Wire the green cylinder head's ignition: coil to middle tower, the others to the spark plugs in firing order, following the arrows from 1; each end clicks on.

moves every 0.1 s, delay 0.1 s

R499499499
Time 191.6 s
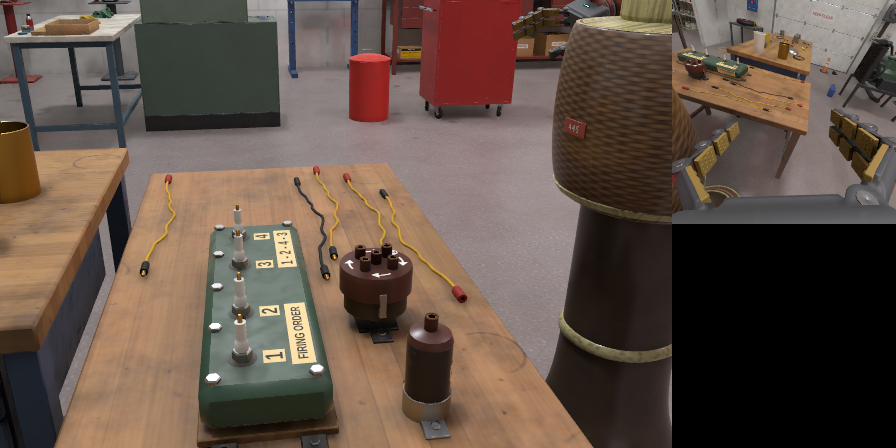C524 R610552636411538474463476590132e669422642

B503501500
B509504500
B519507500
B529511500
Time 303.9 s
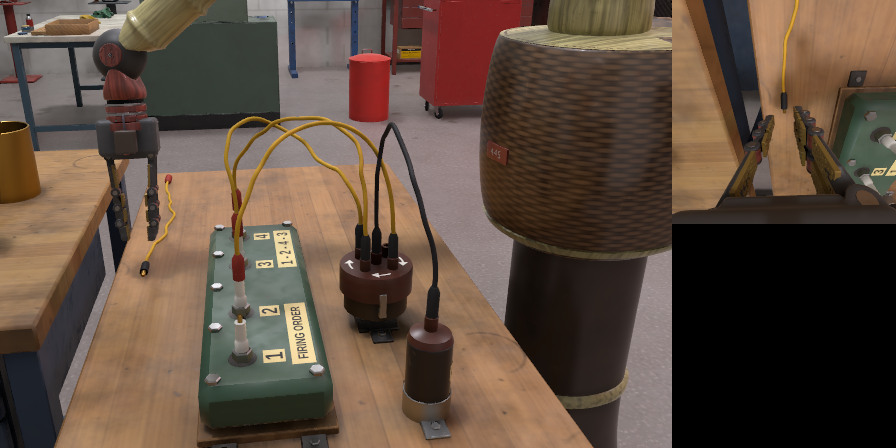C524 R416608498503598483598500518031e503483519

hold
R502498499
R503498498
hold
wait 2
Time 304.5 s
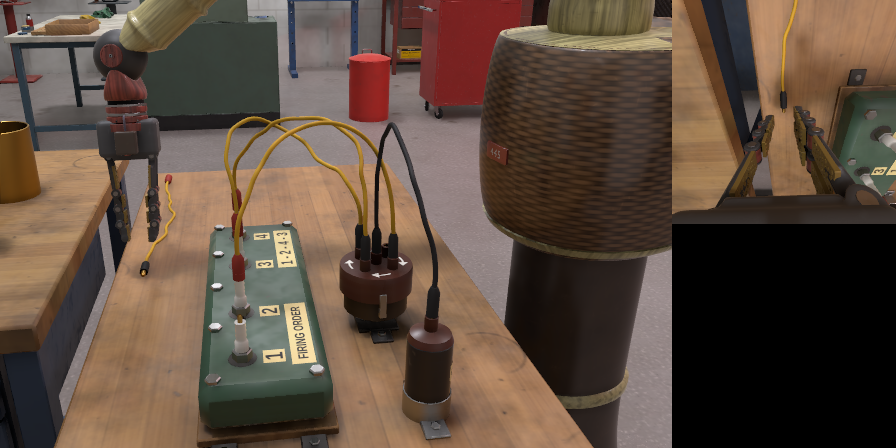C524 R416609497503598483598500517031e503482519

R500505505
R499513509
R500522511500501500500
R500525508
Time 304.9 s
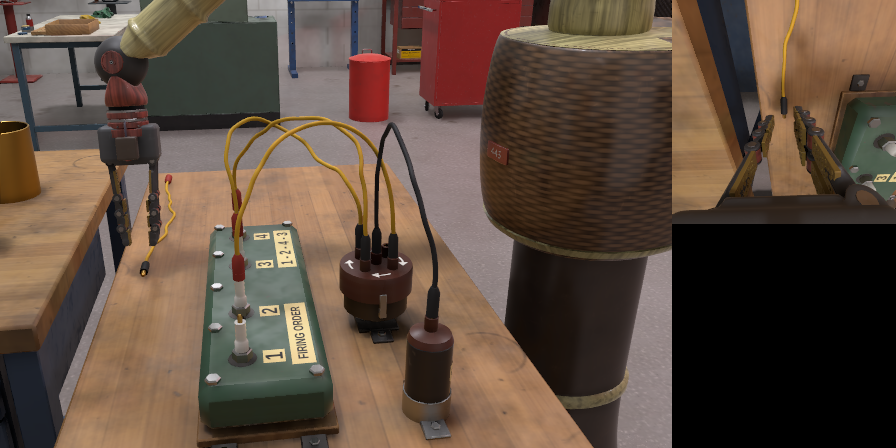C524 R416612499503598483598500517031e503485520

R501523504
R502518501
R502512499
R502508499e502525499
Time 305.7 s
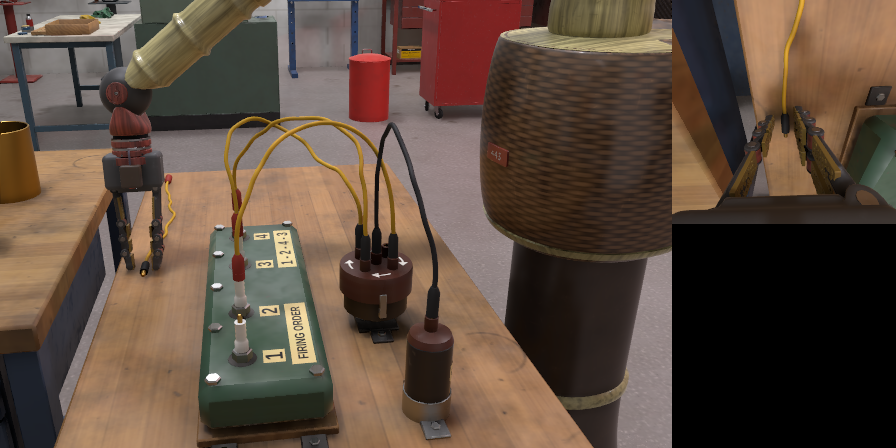C524 R415624501503598483599500517031e503499521

hold
R504498501
R504498501500500500500
hold
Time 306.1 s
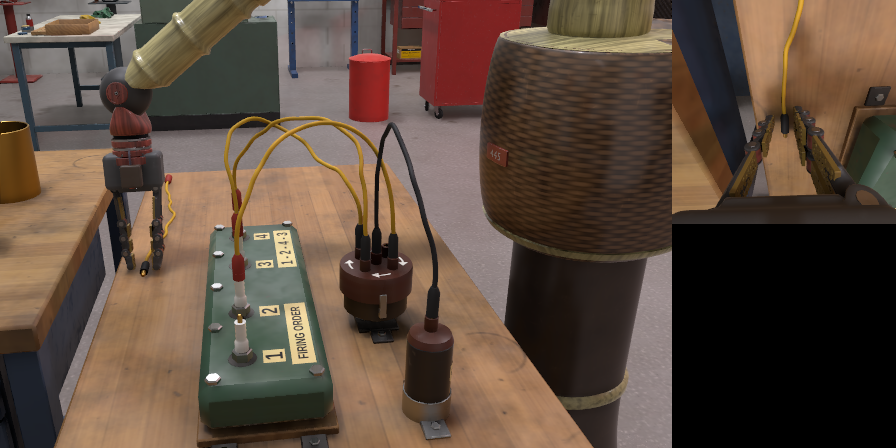C524 R416624501503598483599500517029e503498521

hold
hold
hold
hold
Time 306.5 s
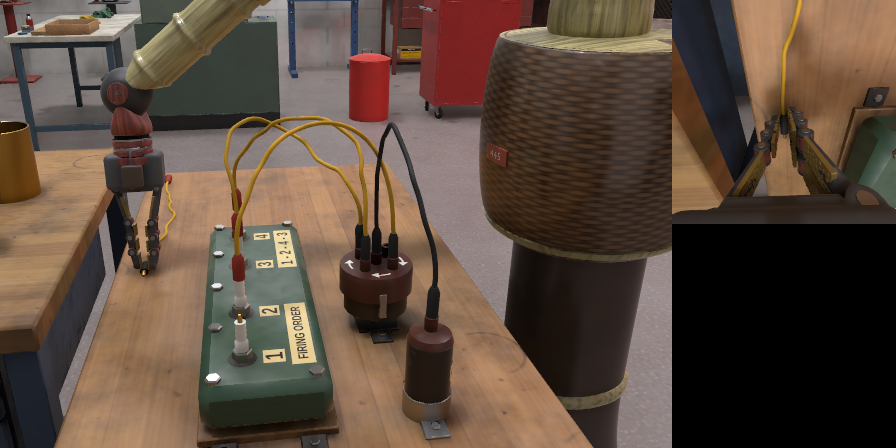C524 R416624501503598483599500517012e503498521

hold
hold
hold
hold
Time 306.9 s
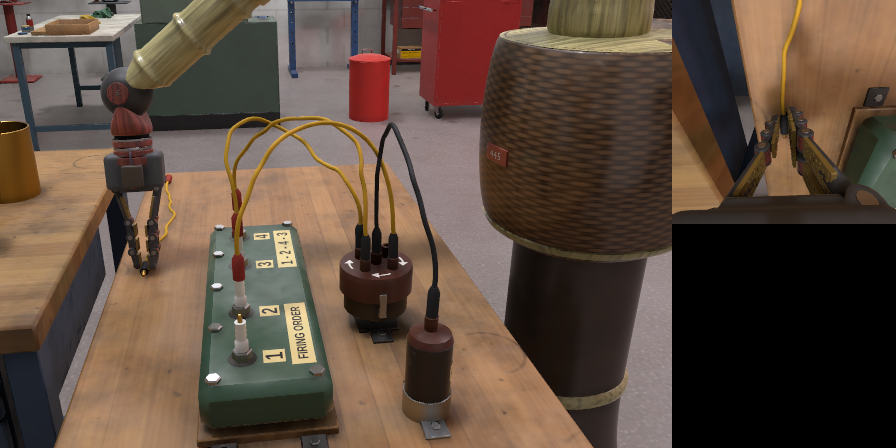C524 R416624501503598483599500517012e503498521

hold
R503486501501500500500
R506475504502500500500
R511461511504500500500
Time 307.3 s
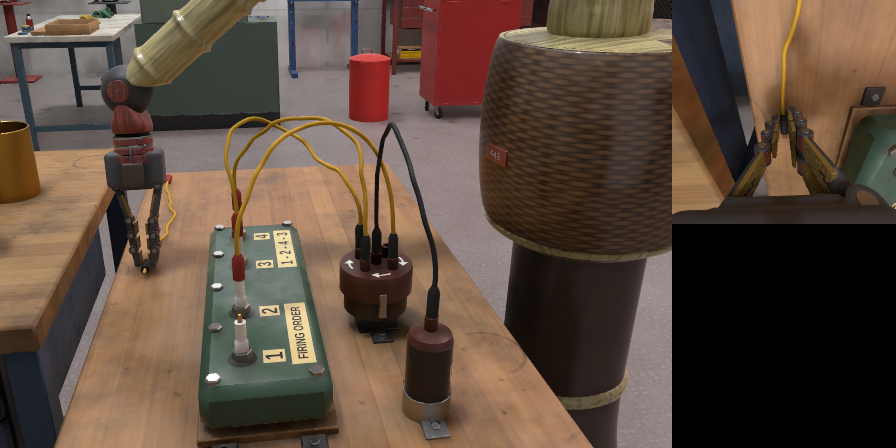C524 R416621502503599483599500516012e503496521

R521457519507499498500
R529454527509498498500
R536457533511498498500
R543463537512497498500
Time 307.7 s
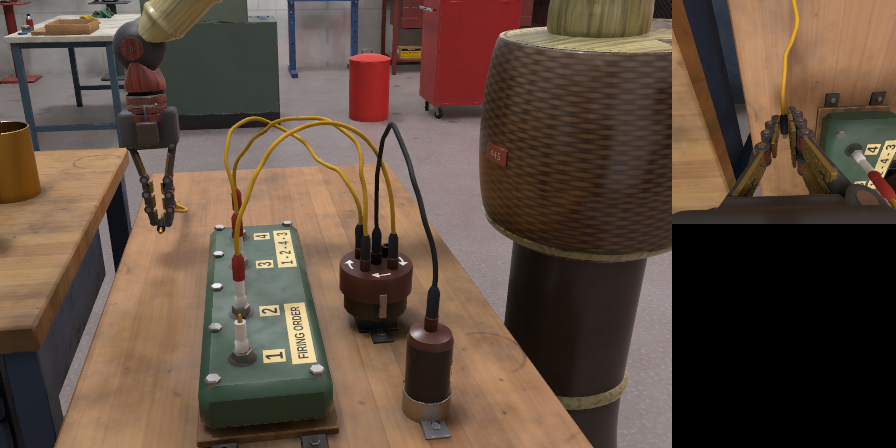C524 R425605510503600493598498518012e506475522

R547466539512496498500
R551471539513495497500
R553474538514494498500
R556479535514493498500
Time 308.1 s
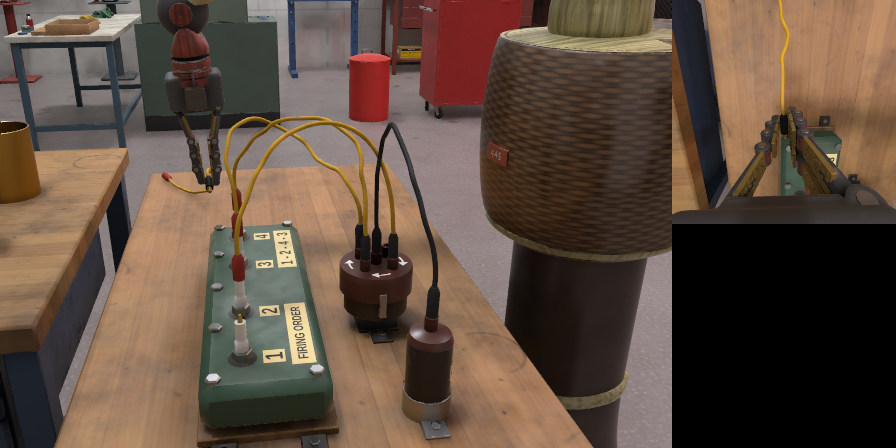C524 R443592526504599510597494523012e516453524

R559481533514493498500
R562484530515492498500
R564487527515491499500
R566490522515491500500
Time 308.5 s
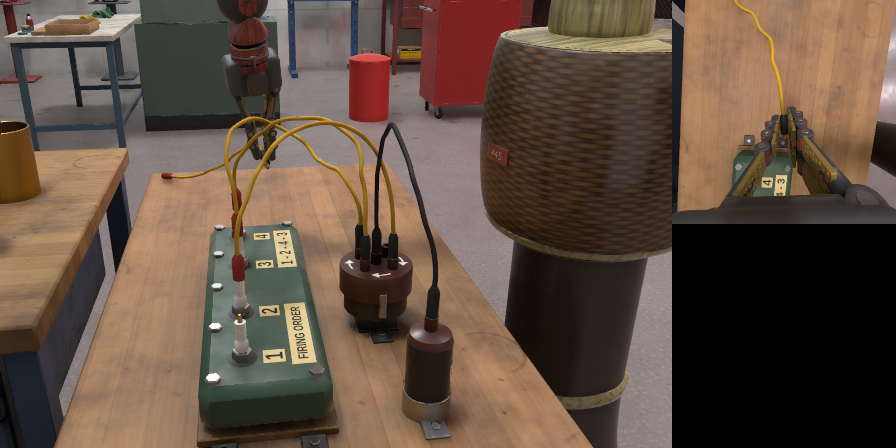C524 R467585540503596529594488531012e529438524

R567492517516490500500
R568494510517489501500
R568496504517489502500
R567497495517489504500
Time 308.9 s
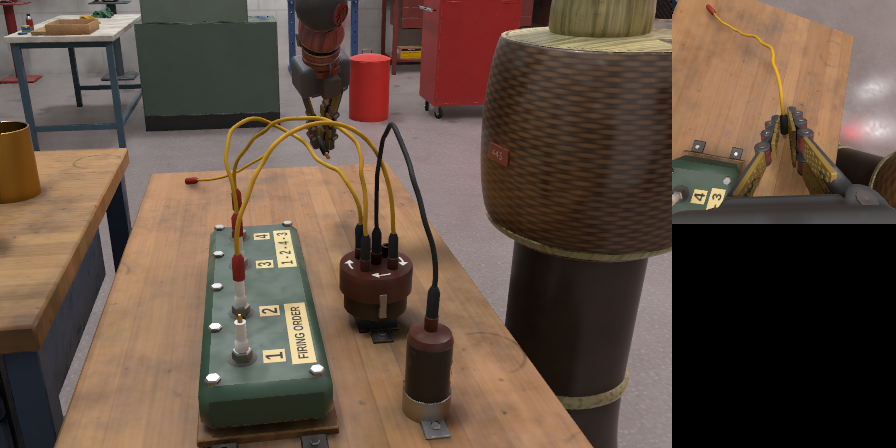C524 R494583546495587548589482541012e545430521

R565498487516488505500
R558499478515488506500
R550500472513488506500
R541500469512488507500
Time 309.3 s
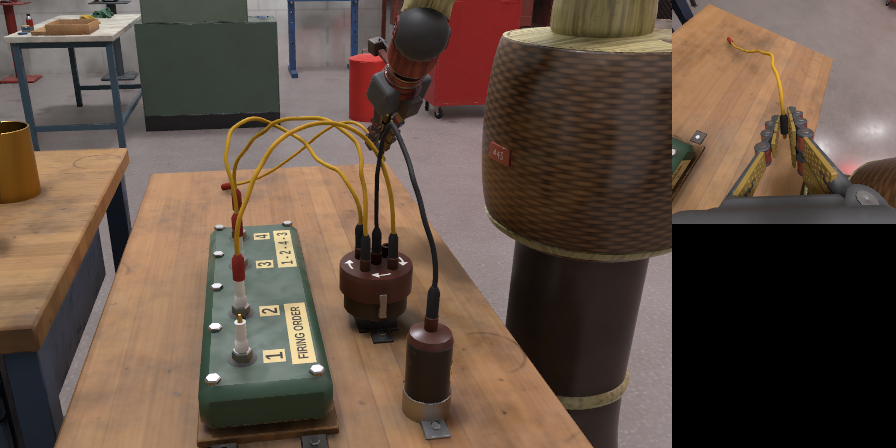C524 R519582539479573564583479552012e562432510

R534500467510489508500
R529500465509489508500
R526500462508488509500
R523500459508487510500
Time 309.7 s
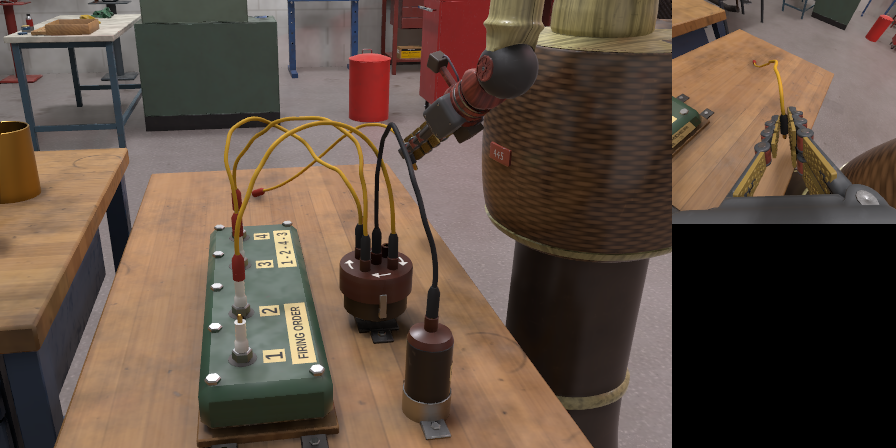C524 R533583524459559569576480562012e574438494

R520500455507486511500
R515501448506484512500
R510501441505481514500
R503501435504478515500
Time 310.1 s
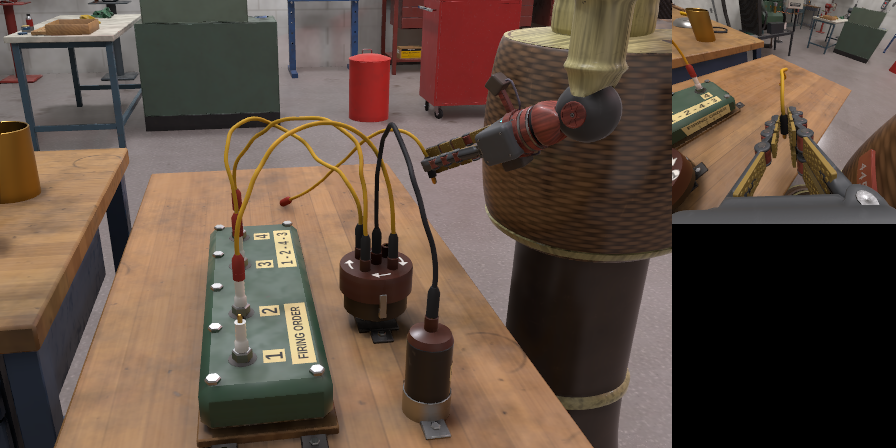C524 R541583504435543563563485576012e589448477

R496500433502477515500
R485501435500476514500
R475503439498476513500
R467506452497479511500
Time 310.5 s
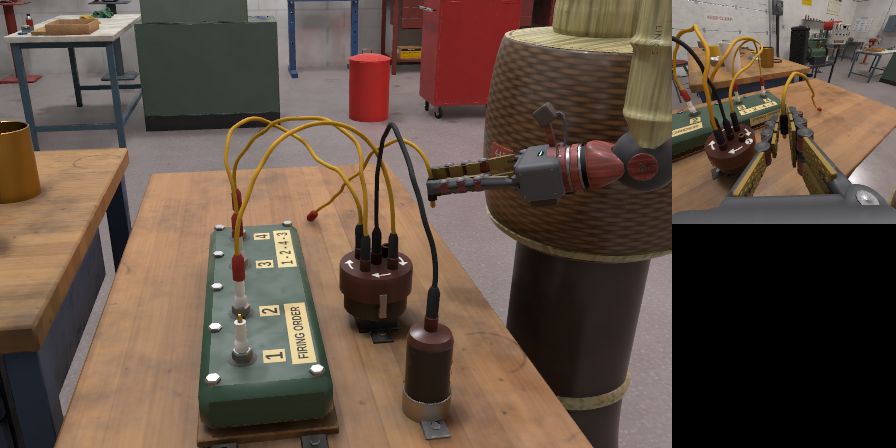C524 R538584477411525539538494592012e601461467

R464508467497483508500
R468508484498489505500
R476506495
R487503501
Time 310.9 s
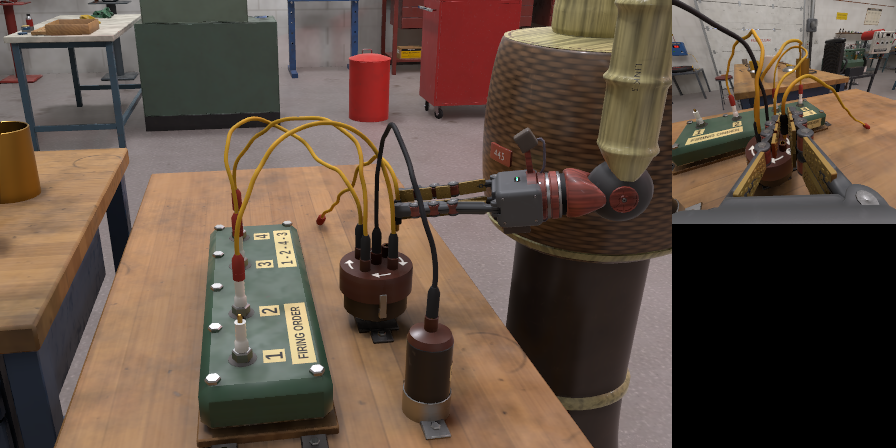C524 R525587465403516519519500598012e595471465

hold
hold
R501498501500500500500
hold
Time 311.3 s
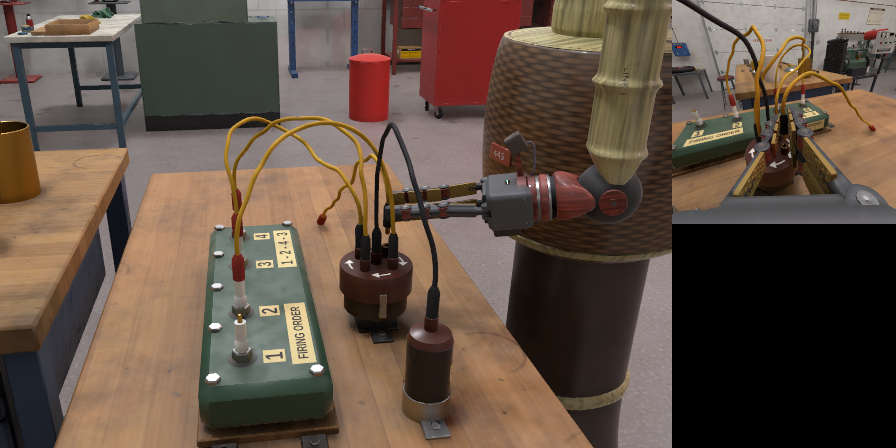C524 R523588465403516519519500598012e593473465

hold
R499505501e496506489
R500511500e495510481
R500512500e496511483
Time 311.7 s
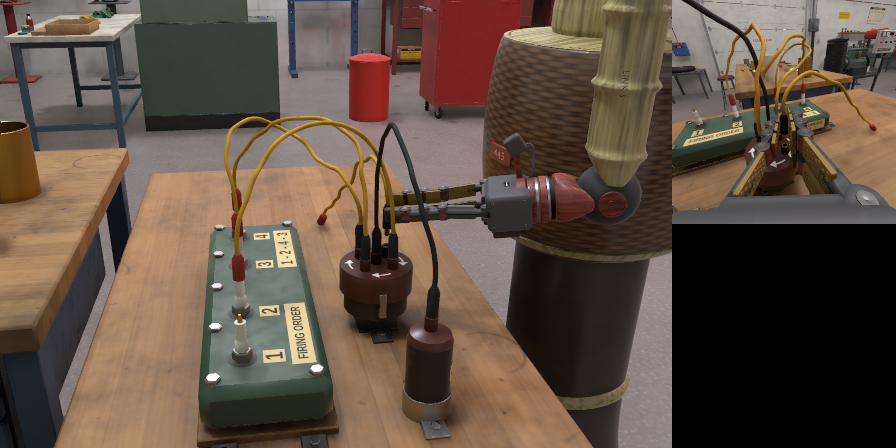C524 R522589464403517519519500598012e592473464

R501508501e497508489
R501505502
R501506503e497507490
R500512501
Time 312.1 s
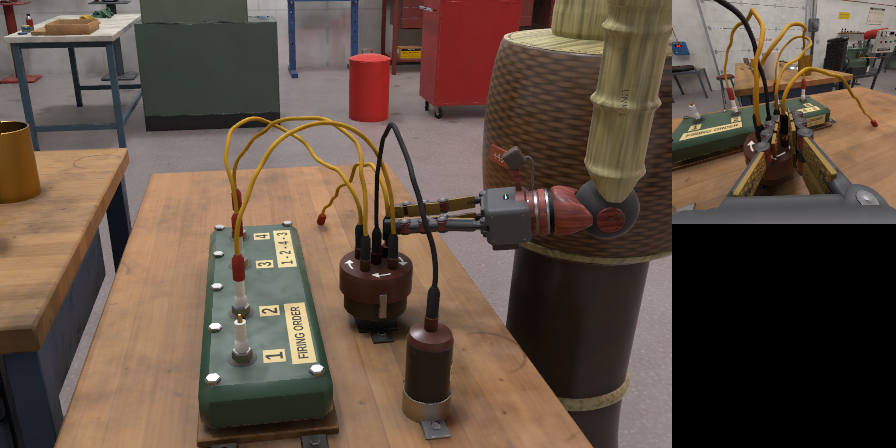C524 R523593464403516519519500598012e591477458

R500517501e496516485
R500514501
R499511501500499497500
hold
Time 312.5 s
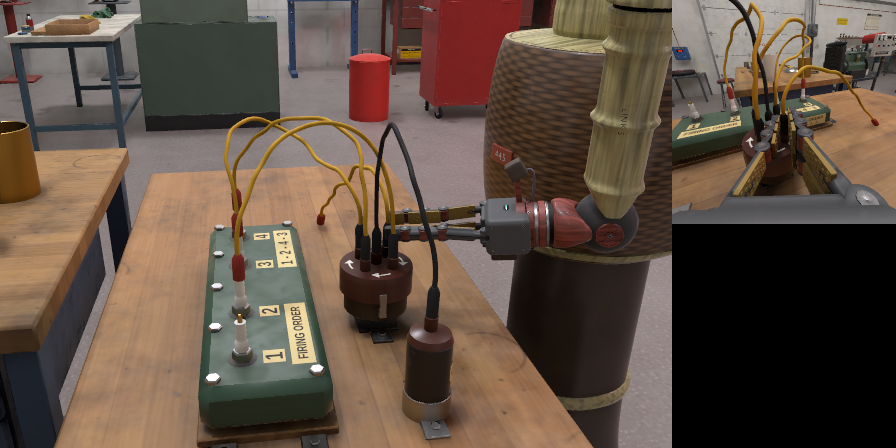C524 R523595464403513519519500598012e590482454

hold
hold
R499504501
R499498501
